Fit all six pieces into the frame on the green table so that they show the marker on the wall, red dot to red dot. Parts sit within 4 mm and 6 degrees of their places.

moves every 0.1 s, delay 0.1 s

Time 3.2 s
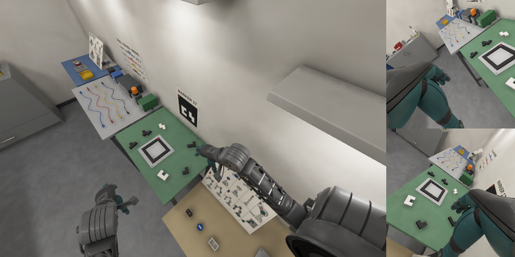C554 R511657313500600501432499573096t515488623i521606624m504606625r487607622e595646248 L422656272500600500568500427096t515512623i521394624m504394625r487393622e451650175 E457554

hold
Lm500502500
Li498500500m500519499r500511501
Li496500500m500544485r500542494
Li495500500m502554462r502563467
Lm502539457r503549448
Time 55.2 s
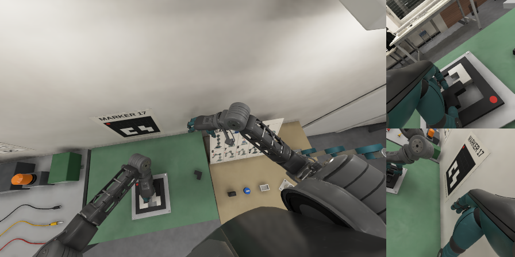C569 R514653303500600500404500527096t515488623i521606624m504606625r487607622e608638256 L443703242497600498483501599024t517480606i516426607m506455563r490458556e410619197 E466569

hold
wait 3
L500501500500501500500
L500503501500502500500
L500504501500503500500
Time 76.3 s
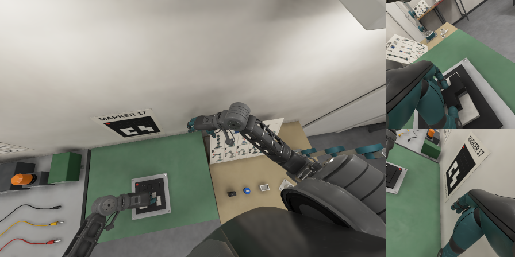C569 R514653303500600500404500527096t515488623i521606624m504606625r487607622e608638256 L442704228501600498401501483025t517480606i517426608m506455563r490458557e407614151 E466569

L499504501
L499504501
L500504501
L500503501
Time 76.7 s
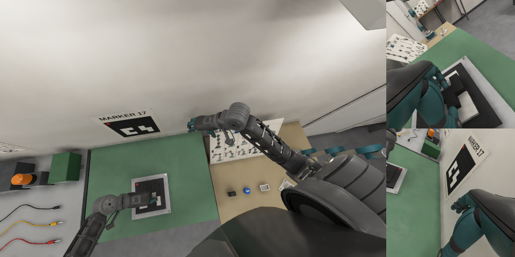C569 R514653303500600500404500527096t515488623i521606624m504606625r487607622e608638256 L442705228501600498401501483025t517480606i517426608m506455563r490458557e408615152 E466569

hold
hold
L500500501
hold
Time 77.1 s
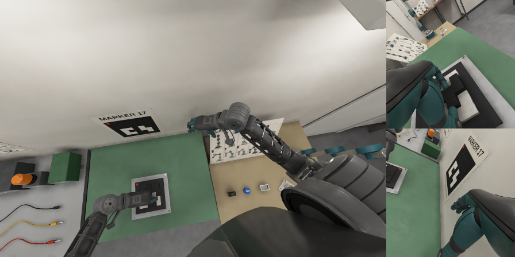C569 R514653303500600500404500527096t515488623i521606624m504606625r487607622e608638256 L442706228501600498401501483025t517480606i517426608m506455563r490458557e408616152 E466569

L500500500
hold
hold
Lt500498500i500502499
Lt499500500i500501500
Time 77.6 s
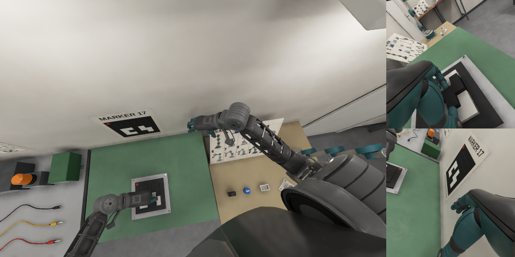C569 R514653303500600500404500527096t515488623i521606624m504606625r487607622e608638256 L442706229501600498401501483025t517480606i517426608m506455563r490458557e408616152 E466569

Lt498502500i500498500
Lt498502500
hold
Lt502500500i500499500m500500501r500500501
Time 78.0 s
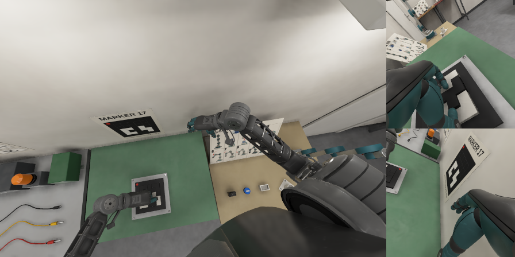C569 R514653303500600500404500527096t515488623i521606624m504606625r487607622e608638256 L442706229501600498401501483028t515482607i517424608m506455563r490458557e408616152 E466569

L500499500t502500500m500501505r500502505
L500497500t501500500m500502507r500501505
L500494500m500501507r500501506
L500490500t500501500m500500505r500501505
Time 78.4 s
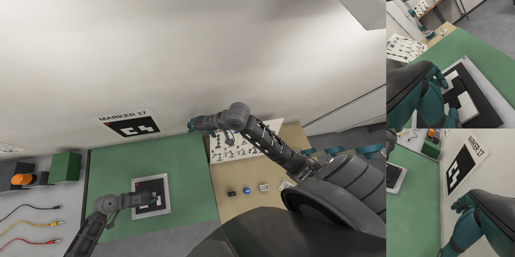C569 R514653303500600500404500527096t515488623i521606624m504606625r487607622e608638256 L442705229501600498401501483027t516482607i517424608m506457569r490459561e408616152 E466569

L500490500m500500504
L500492500m500500502
L500495500
hold
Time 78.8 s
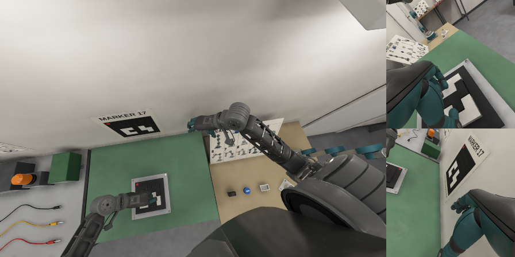C569 R514653303500600500404500527096t515488623i521606624m504606625r487607622e608638256 L442701229501600498401501483028t517483607i517424608m506457574r490460566e407614151 E466569

hold
hold
L502494502t499506508i499490512
L503486505t499512515i498483518
L506475509t497516515
